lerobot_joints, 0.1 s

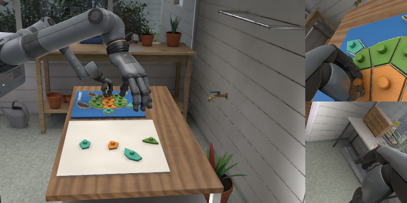R joints 92 60 -57 38 -123 85 -141, 739 -431 1230, 0 0 -100, 69 -72 0, 96, tips 17 -13 122, 29 106 123, 6 107 125, -18 107 121. L joints -17 105 -37 101 29 -33 118, 408 652 844, 1 2 -100, -53 -85 -3, 11, tips 17 -32 123, 25 -60 124, 6 -60 124, -14 -43 57. Torso joints 678. Base. Camera 871 -1325 1560, -8 93 -35, 99 10 4
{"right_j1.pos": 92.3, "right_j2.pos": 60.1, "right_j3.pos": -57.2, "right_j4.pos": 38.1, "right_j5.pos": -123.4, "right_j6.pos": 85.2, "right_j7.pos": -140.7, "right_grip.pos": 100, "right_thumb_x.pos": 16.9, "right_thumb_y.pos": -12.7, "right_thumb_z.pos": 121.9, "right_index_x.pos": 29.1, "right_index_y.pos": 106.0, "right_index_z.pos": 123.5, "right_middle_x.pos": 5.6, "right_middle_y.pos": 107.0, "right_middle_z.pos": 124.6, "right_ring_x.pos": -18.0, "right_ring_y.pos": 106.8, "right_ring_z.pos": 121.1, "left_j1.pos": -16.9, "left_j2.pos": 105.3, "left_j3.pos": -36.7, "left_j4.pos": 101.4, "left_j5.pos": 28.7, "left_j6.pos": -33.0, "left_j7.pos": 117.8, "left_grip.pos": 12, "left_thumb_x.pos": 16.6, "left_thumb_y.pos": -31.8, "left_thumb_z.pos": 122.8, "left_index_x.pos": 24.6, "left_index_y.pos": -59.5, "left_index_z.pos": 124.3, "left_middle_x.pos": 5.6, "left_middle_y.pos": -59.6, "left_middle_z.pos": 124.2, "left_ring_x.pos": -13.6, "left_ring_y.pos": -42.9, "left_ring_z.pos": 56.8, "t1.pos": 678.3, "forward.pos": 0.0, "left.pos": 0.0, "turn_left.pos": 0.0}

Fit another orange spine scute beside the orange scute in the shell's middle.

{"right_j1.pos": 92.4, "right_j2.pos": 60.0, "right_j3.pos": -57.2, "right_j4.pos": 38.0, "right_j5.pos": -123.5, "right_j6.pos": 85.2, "right_j7.pos": -140.7, "right_grip.pos": 100, "right_thumb_x.pos": 16.8, "right_thumb_y.pos": -12.7, "right_thumb_z.pos": 121.9, "right_index_x.pos": 29.1, "right_index_y.pos": 105.9, "right_index_z.pos": 123.5, "right_middle_x.pos": 5.6, "right_middle_y.pos": 107.0, "right_middle_z.pos": 124.6, "right_ring_x.pos": -18.0, "right_ring_y.pos": 106.8, "right_ring_z.pos": 121.1, "left_j1.pos": -16.6, "left_j2.pos": 104.4, "left_j3.pos": -36.7, "left_j4.pos": 101.0, "left_j5.pos": 28.5, "left_j6.pos": -33.3, "left_j7.pos": 117.2, "left_grip.pos": 0, "left_thumb_x.pos": 18.4, "left_thumb_y.pos": -46.9, "left_thumb_z.pos": 118.3, "left_index_x.pos": 23.6, "left_index_y.pos": -51.2, "left_index_z.pos": 121.5, "left_middle_x.pos": 5.6, "left_middle_y.pos": -52.2, "left_middle_z.pos": 121.2, "left_ring_x.pos": -13.5, "left_ring_y.pos": -43.0, "left_ring_z.pos": 56.8, "t1.pos": 678.3, "forward.pos": 0.0, "left.pos": 0.0, "turn_left.pos": 0.0}
